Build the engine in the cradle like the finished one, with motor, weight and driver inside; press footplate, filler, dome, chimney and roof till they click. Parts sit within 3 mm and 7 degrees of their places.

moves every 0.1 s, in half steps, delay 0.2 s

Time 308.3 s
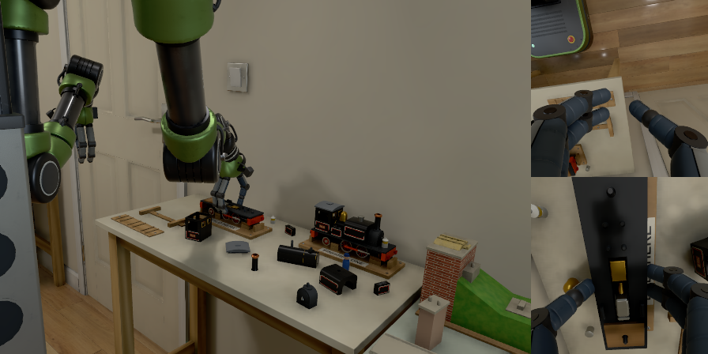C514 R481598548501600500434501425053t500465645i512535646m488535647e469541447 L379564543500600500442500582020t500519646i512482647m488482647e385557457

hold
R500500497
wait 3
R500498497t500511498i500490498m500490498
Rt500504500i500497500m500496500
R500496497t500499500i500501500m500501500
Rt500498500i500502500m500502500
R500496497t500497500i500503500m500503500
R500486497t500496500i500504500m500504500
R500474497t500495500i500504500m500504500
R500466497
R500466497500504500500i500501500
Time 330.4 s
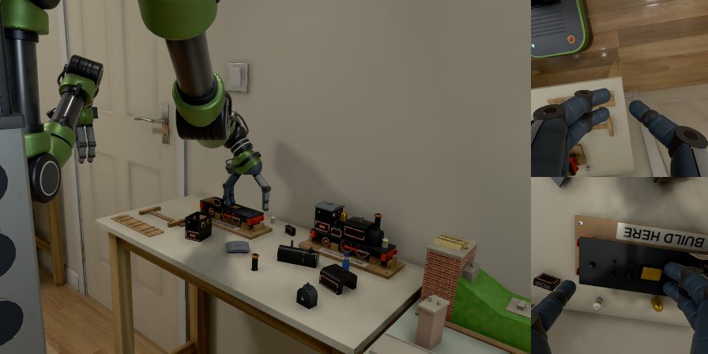C514 R492594542504600498412505547096t500443646i512556647m488556647e472524466 L379564543500600500442500582020t500519646i512482647m488482647e385557457

R500526493
R500526493
hold
hold
hold
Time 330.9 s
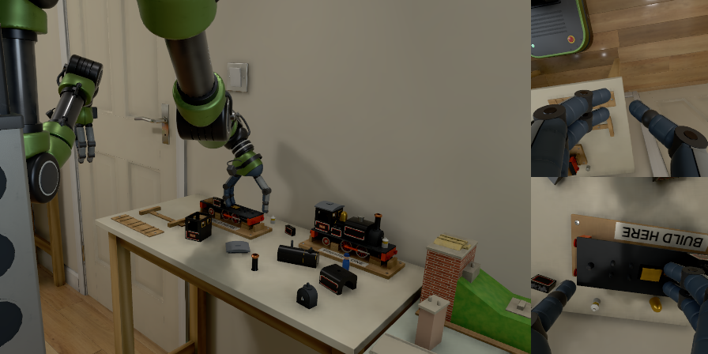C514 R492595542502600500412502547095t500443646i512555646m488555646e472524466 L379564542500600500442500582020t500519646i512482647m488482647e385557457

R499526491493502490500i500502501
R499530491m500502501
R499534491492502489500
R497538490491502487500i500502502
hold
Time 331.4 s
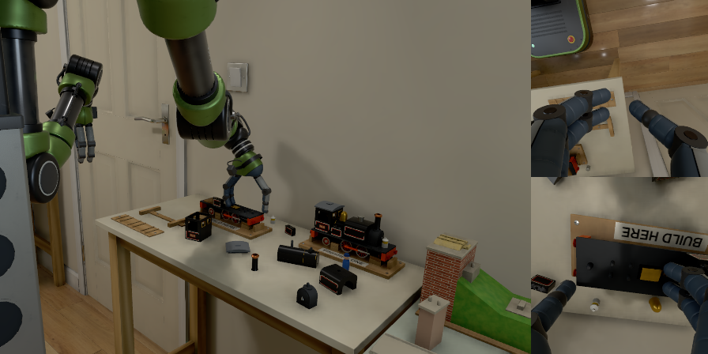C514 R492595542502600500412502547095t500443646i512555646m488555646e472524466 L379564542500600500442500582020t500519646i512482647m488482647e385557457

Ri500503502m500503502
hold
Ri500504502m500504502
Ri500505502m500505501
R501538487m500506501
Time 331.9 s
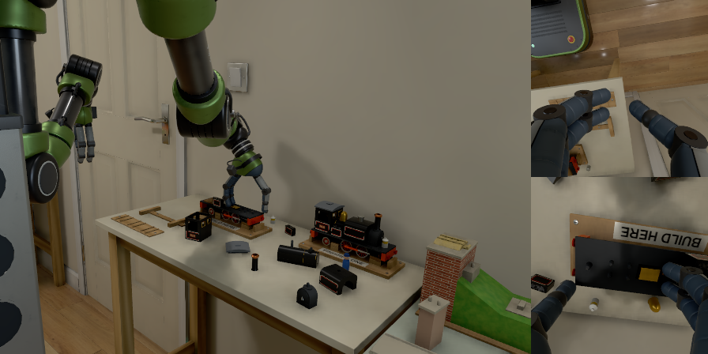C514 R492595542501600500411501546094t500443646i512554646m488554646e472523467 L379564542500600500442500582020t500519646i512482647m488482647e385557457

R500530490492502489500i500506501
R500522490m500506501
R499512491493502490500i500506501
R500502493494502492500m500506500
R498490494
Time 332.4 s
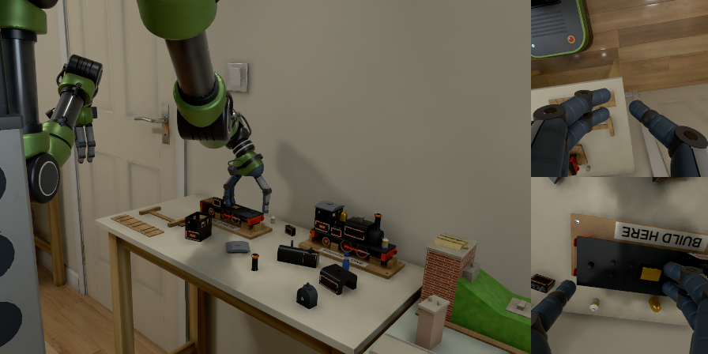C514 R493595542501600500411501546096t500443646i512556647m488555647e472524466 L379564542500600500442500582020t500519646i512482647m488482647e385557457

R496478495
R498464497497502492500i500504499m500499499
R501458494499498496500t500504500i500501499
R515464489499484498500i500492499m500491500
R531476485498466501500t500508500i500490499m500492500
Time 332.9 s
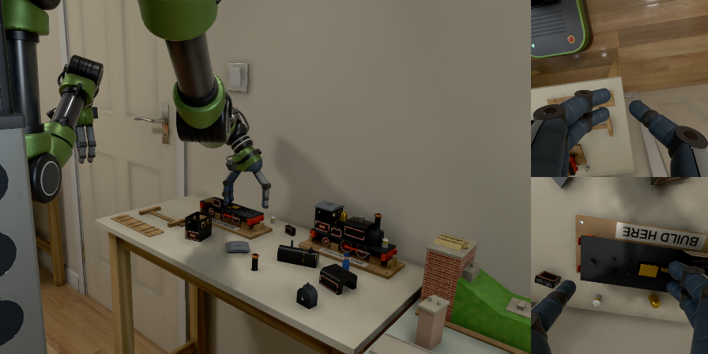C514 R492590542504600498412505547099t500443646i512560647m488559647e472525465 L379564543500600500442501582020t500519646i512482647m488482647e385557457

R546486482500454503500t500505500i500490500m500488500
R552494480500448503500t500508500i500489500m500488500
R554498479500446503500t500501500i500499500m500500499
R555500477501444502500t500505500i500497500m500499500
R555506477501444502500t500503500i500497500m500497500
